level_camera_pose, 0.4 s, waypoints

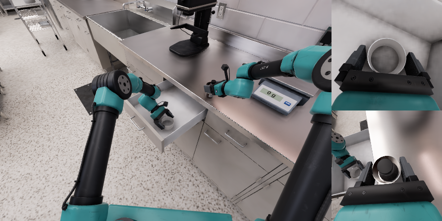R 252 509 647, -45 50 74, 85 0 52, 60. L 7 734 574, 68 57 -46, -56 0 -83, 94. Camera 762, 0 74 68, 100 0 0
R563627412455550574585500552060 L502683394568557454444500417094

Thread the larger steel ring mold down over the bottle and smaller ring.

R563637412455550574585501552050 L502683393568557454444500417051
